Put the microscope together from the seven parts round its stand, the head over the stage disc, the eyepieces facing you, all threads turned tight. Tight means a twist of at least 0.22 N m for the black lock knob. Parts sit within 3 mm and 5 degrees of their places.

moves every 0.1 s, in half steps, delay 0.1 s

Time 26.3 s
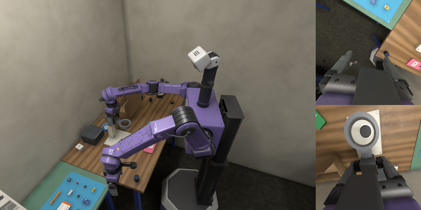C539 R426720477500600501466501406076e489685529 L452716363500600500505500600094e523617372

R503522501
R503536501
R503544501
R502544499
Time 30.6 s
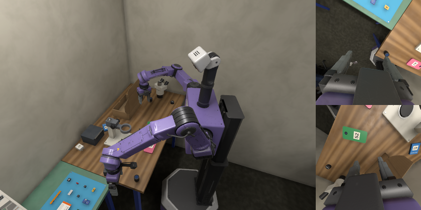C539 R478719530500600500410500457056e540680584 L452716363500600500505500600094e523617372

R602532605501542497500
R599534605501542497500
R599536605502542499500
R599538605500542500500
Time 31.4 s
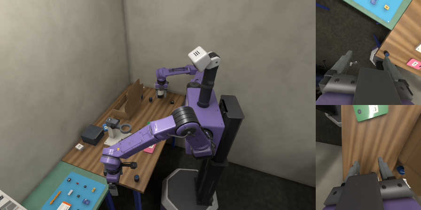C539 R509731563500600500400500502056e592678580 L452716363500600500505500600094e523618372

R594552601502530499500
R591556600500520500500
R588564595
R584574590
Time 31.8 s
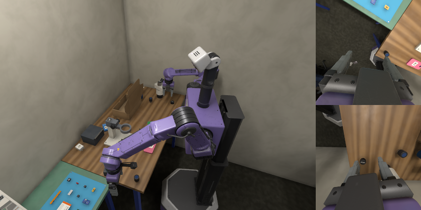C539 R524739579500600500401500515056e608680570 L452716363500600500505500600094e523618372

R570578573
R550578553
R529566529502500499500
R512550514
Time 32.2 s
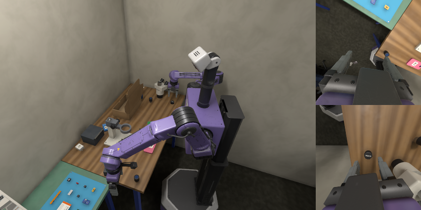C539 R534752588500600499401500515056e613685564 L452716363500600500505500600094e523618372

R503532505e497518499
R501518502e502510499
Re502506499
hold
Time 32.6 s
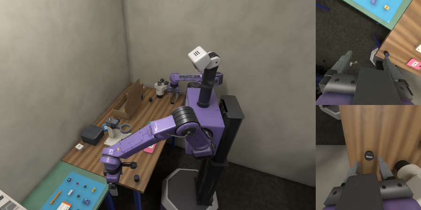C539 R534756589500600500401500516056e613686564 L452716363500600500505500600094e523618372

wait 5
R498500501
hold
hold
hold
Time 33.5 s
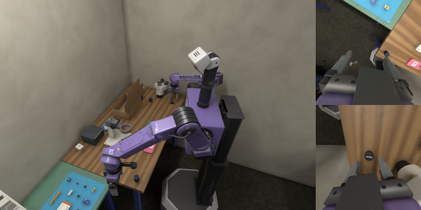C539 R534756589500600500401500516056e613686564 L452716363500600500505500600094e524618372

R499502498
R497514499
R496528501
R496548501
R496558501
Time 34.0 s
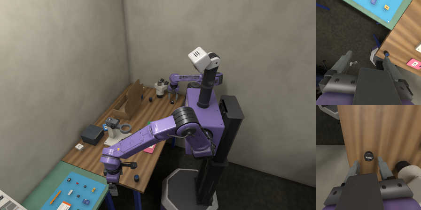C539 R533759589500600500401500516056e612687565 L452716363500600500505500600094e524618372

R497556499e492520506
R500546500e494522502
R499532498e496516501
R500520500
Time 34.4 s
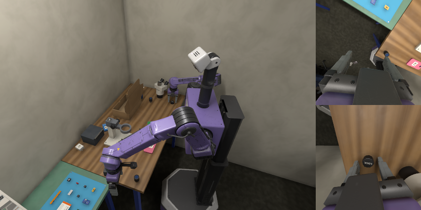C539 R533767589500600500401500515056e611690566 L452716363500600500505500600094e523618372

R500510500
R500504500
hold
hold
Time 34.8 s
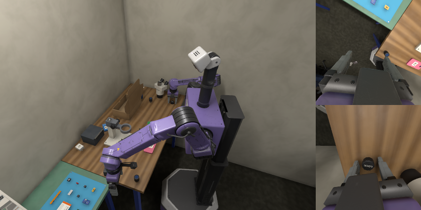C539 R533769589500600500401500516056e610691566 L452716363500600500505500600094e523617372

R500500500498500501468
hold
hold
R500500500500500500500
hold
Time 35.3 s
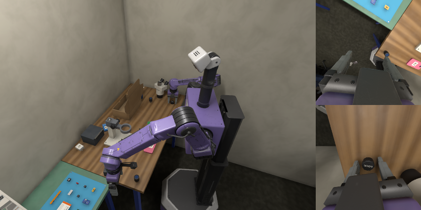C539 R533769589500600499401500515056e610691566 L452716363500600500505500600094e523617372

hold
hold
hold
R500496500
R500484500
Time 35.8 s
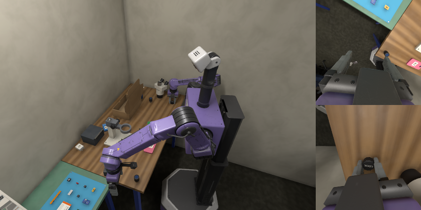C539 R533769589500600500401500516034e610691566 L452716363500600500505500600094e523617372

R498466497
R487444487500496500500
R469424475500492500500
R445414457500486500500
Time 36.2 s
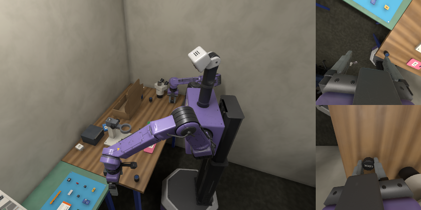C539 R532763589500600500401500515034e610688566 L452716363500600500505500600094e523617372

R427412441500484500500
R413416428500482500500
R409422421500482500500e426482554
R407426418500482500500e408488557
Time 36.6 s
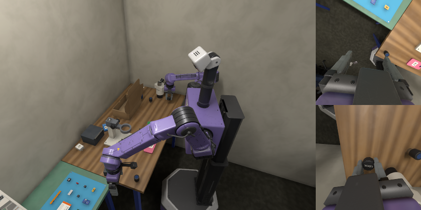C539 R520749579500600500400500506034e602684574 L452716363500600500505500600094e523617372

R406428416500482500500
R405432415500482500500
R403434413500482500500
R402436411498482501500
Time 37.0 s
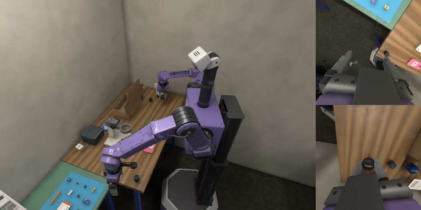C539 R505738566500600501400500496034e585682583 L452716363500600500505500600094e523618372

R401436410498482501500
R401438410498482501500
R403438409500482500500
R403440409500484500500
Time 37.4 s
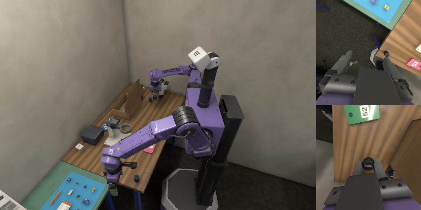C539 R489728552500600500401500486034e562680587 L452716363500600500505500600094e523618372

R402440407500482500500
R403442406498482501500
R402444404499482503500
R402446404499482503500
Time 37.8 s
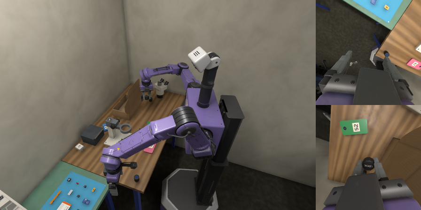C539 R473718538501600500403501476034e539677583 L452716363500600500505500600094e523618372

R404448403501482502500
R404450403501482502500e377474428
R403450401501482502500
R403452401498484501500
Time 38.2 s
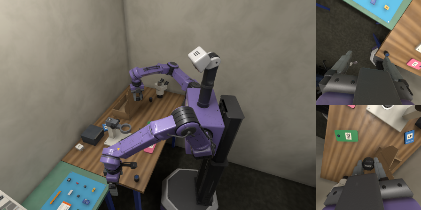C539 R458710522500600501406501467034e518672573 L452716363500600500505500600094e523617372

R402456400498484501500
R402458400499482503500e410476394
R402462397499482503500e414482382
R402468397499482503500e422486372
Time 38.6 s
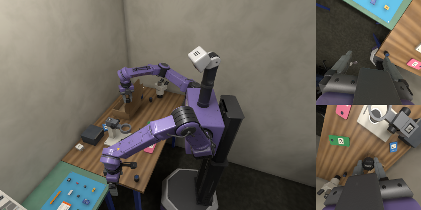C539 R442703506501600500409501458034e502668556 L452716363500600500505500600094e523618372

R401476395499484503500e431488361
R401490395499488503500e439496348
R406508399499492503500
R427532419
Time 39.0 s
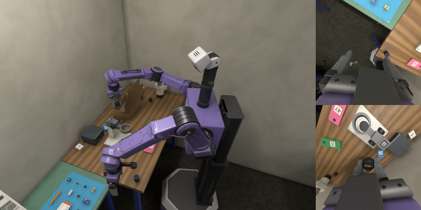C539 R426699489501600500413501450034e491666532 L452716363500600500505500600094e524618372

R449550445
R473550475
R486542493
R494528502
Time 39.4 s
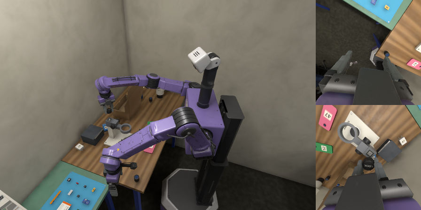C539 R418706480500600500414500449034e489669521 L452716363500600500505500600094e523618372

R498516504
hold
hold
hold
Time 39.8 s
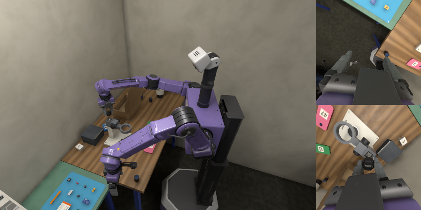C539 R418708480500600500414500450034e489670522 L452716363500600500505500600094e523618372

hold
R498514501503500501500
R498530501
R497550499506500501500
R497558502506500501500e499532506
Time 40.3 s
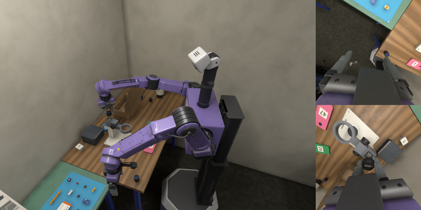C539 R417711480499600501414500450034e489672522 L452716363500600500505500600094e523618372

R497552502
R498540501
R500526500
R500518500
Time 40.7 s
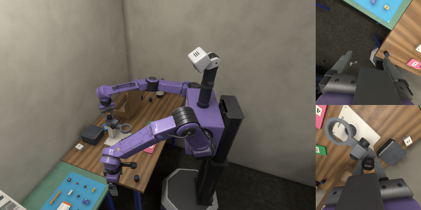C539 R417719481499600503414501450034e488676522 L452716363500600500505500600094e524618372

hold
hold
hold
R500504500501544502504
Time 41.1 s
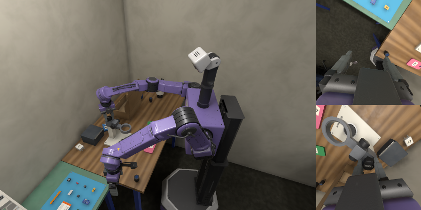C539 R417720481499600503414501450034e488676523 L452716363500600500505500600094e524618372

R500504500499588503500e502490503
R500504500499624506500
R500504500499638506500e502486503
R500504500497644507500
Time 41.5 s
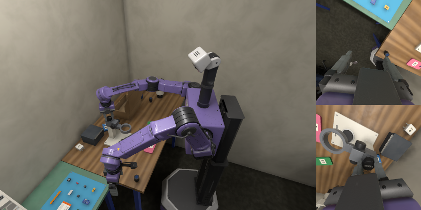C539 R417720481499600504400499492034e488674523 L452716363500600500505500600094e523618372

R500504500497640507500
R500504500499616506500
R500502500498588504500e502490503
R501502502499566503500
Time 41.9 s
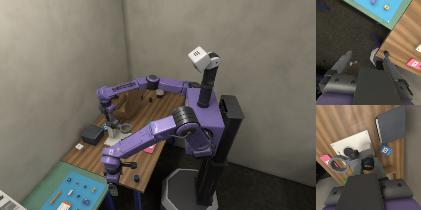C539 R417721480499600503420497559034e489671522 L452716363500600500505500600094e523618372

R501502502499554503500
R501502502499550503500
R501502502499554503500
R501502502501578504500e501490502
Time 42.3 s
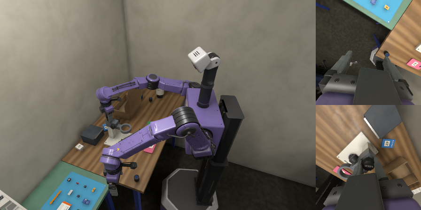C539 R417721480499600503441497581034e489670523 L452716363500600500505500600094e523618372

R501502502501606504500
R501502502501628504500
R501502502501640504500e504480495
R501502502501644504500
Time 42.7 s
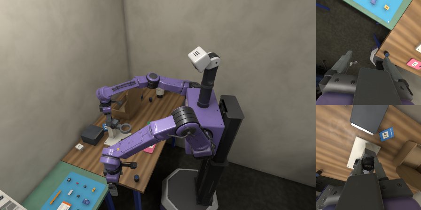C539 R417721480499600503494497600034e489667522 L452716363500600500505500600094e523618372

R501502502501644504500
R501502502499644506500e503476493
R501502502499646506500
R501502502499646506500e504482495
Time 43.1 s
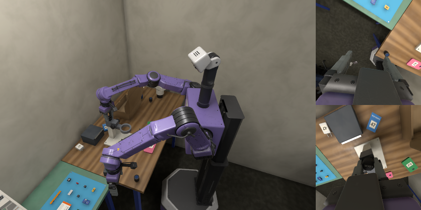C539 R417721480499600503566498575034e490663521 L452716363500600500505500600094e523618372

R501502502499638506500
R501502502499600503500
R501502502499558503500
hold
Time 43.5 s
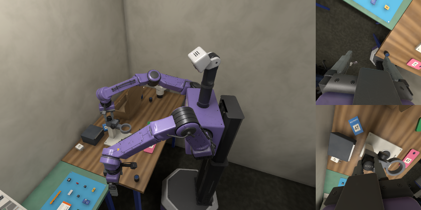C539 R417721480499600503598500520034e491661520 L452716363500600500505500600094e523618372

hold
hold
hold
R501500502
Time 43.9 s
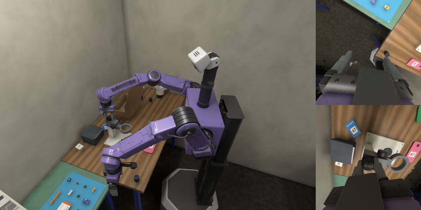C539 R417721480499600503600501510034e491661519 L452716363500600500505500600094e523618372

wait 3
R501500502500478500510
R501502502500452500509
R501502502501414497500
R500500500502386496500e497520509
R500500500502366496500
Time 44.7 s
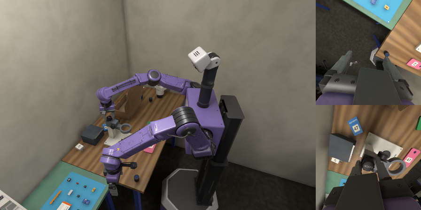C539 R417721481499600503593500537044e491662520 L452716363500600500505500600094e523618372

R499500498502358496500
R498498501501356494500e494524506
R500500500501354494500
R501500502501354494500e494530509
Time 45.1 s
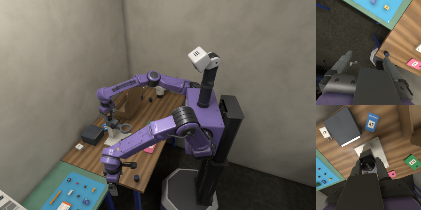C539 R417721481499600503540498592043e490666522 L452716363500600500505500600094e523618372

R500500500502354496500
R500500500502354496500
R500500500502354496500e498520504
R501500502504354495500
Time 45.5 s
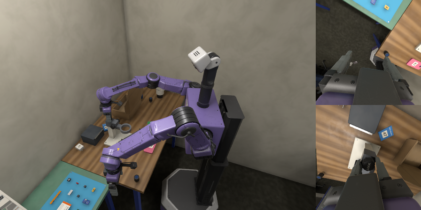C539 R417721481499600503461497592043e489669523 L452716363500600500505500600094e523618372

R500500500504356495500e498526501
R500500500504356495500
R500500500501354494500
R500500500501354494500e498524501
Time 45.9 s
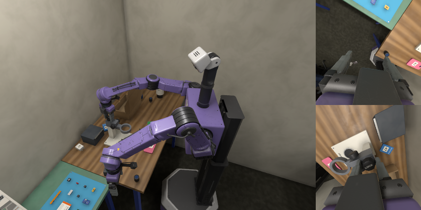C539 R417721480499600504407498536043e489673523 L452716363500600500505500600094e523618372

R501500502501354494500
R500500500502354496500e497526499
R500500500502354496500
R500500500502354496500e499526498
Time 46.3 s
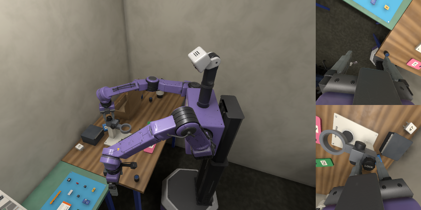C539 R417721481499600503410500457043e488676523 L452716363500600500505500600094e523618372

R500500500502354496500
R500500500502354496500
R500500500502354496500e498520494 Le499500498
R500498500501354494500
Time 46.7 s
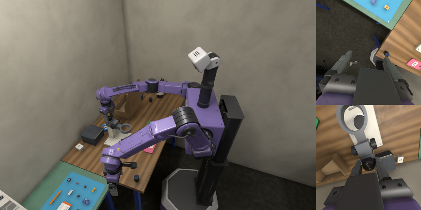C539 R417721481499600503459502409043e488679523 L452716363500600500505500600094e524618372

R500500500504354495500e499524491 Le497500499
R500500500502354496500
R500502500502362496500
R500500500502400496500
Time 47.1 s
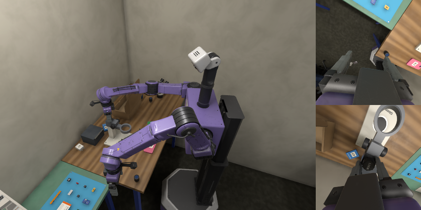C539 R417721481499600503547504412043e488683522 L452716363500600500505500600094e523618372

R500500500501444497500
hold
R501500502500494500485
hold
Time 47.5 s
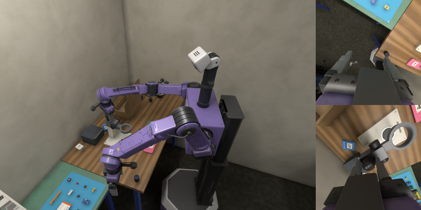C539 R417721481499600503574503432043e488683521 L452716363500600500505500600094e523618372

hold
hold
R500500500500508500492e499504496
R500500500499544503500e500502500
R500500500499588503500
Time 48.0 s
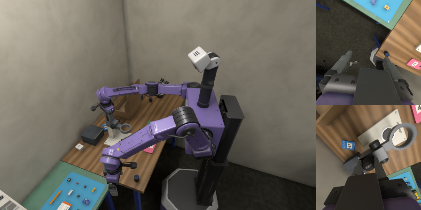C539 R417721481499600503572503431035e488683521 L452716363500600500505500600094e524618372

R500500500498622504500e501488504
R501500502499638506500
R501500502499644506500
R501500502499646506500e501484509
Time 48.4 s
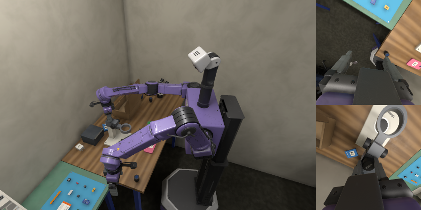C539 R417721481499600503517503402035e488681522 L452716363500600500505500600094e523618372

R501500502499646506500
R500500500499646506500
R500500500499646506500e502480503
R500498500499646506500
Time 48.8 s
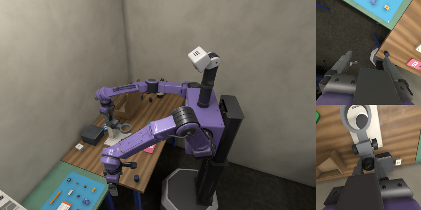C539 R417721481499600503441502420035e488677523 L452716363500600500505500600094e523618372

R500498500499646506500
R500498500497646507500e501482504
R500498500497646507500
R500498500498646508500
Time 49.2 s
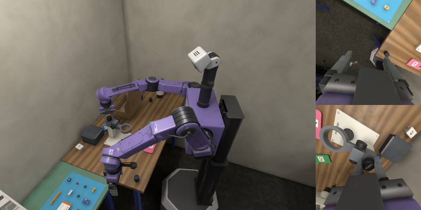C539 R417721481500600504401500487034e488674522 L452716363500600500505500600094e523617372

R500498500498646508500e504478507
R501498502498646508500
R501498502500646507500e505478504
R501498502500646507500
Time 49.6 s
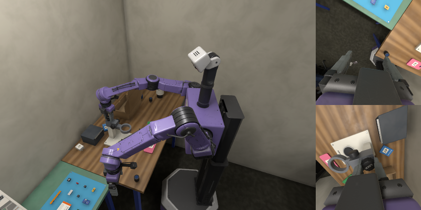C539 R417721480500600503422498563034e489671523 L452716363500600500505500600094e523618372

R501498502500646507500e502476499
R501498502502646506500
R501498502502646506500e504480495
R501498502502646506500
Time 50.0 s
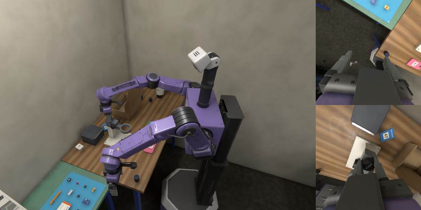C539 R417721480499600502491498600034e489667522 L452716363500600500505500600094e523618372

R501498502502644506500
R501498502499644506500e504478495
R501498502499646506500
R501498502499646506500
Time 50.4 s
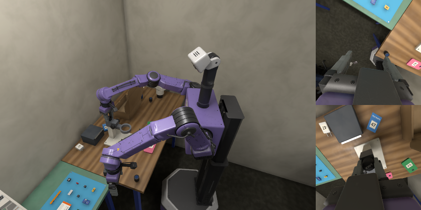C539 R417721480499600503565498576034e490664521 L452716363500600500505500600094e523618372

R501498502499646506500e506478491
R501498502499638506500
R501498502499602506500
hold
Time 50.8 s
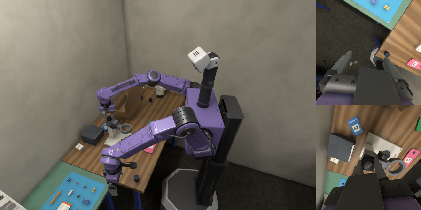C539 R417721480500600503600500507034e491660519 L452716363500600500505500600094e523618372

hold
hold
hold
hold
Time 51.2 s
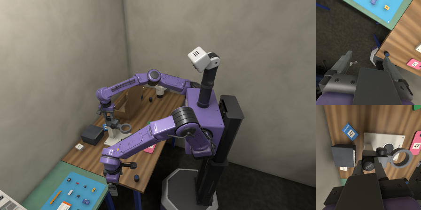C539 R417721480500600503600500490034e491660519 L452716363500600500505500600094e523618372

R503498501500500500500
hold
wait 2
R501498502501476502510
R501496502501450502509
